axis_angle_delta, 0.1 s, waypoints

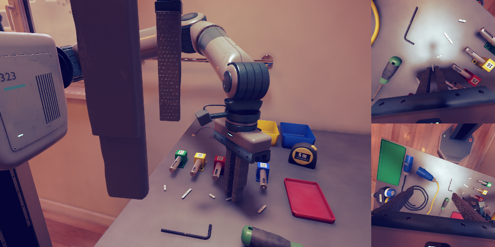R 511 -293 266, 0 0 -100, 0 100 0, 128. L 623 -49 17, 0 0 -100, -54 84 0, 16. Camera 560 -470 345, -11 93 -36, 99 12 1

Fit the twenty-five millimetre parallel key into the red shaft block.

right position: 0.0 0.0 0.0; rotation: -0.58 -0.81 -0.02 0.1
left position: 0.0 0.0 -0.3; rotation: 0.09 -0.76 0.64 0.1
